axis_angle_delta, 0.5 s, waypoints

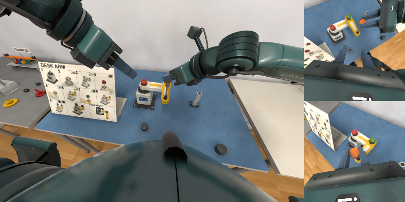R 432 -2 302, 49 56 -67, 76 -65 1, 28. L 338 119 379, 42 -39 -82, -67 -74 1, 43. Base. Head 9 49. Camera 106 12 532, 64 10 -76, 16 -99 0

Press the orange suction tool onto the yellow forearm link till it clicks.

right position: 0.0 0.0 -1.2; gripper: 0.0
left position: 0.0 0.0 0.0; rotation: 0.22 -0.41 -0.89 0.6
base: 0.0 0.0 0.0
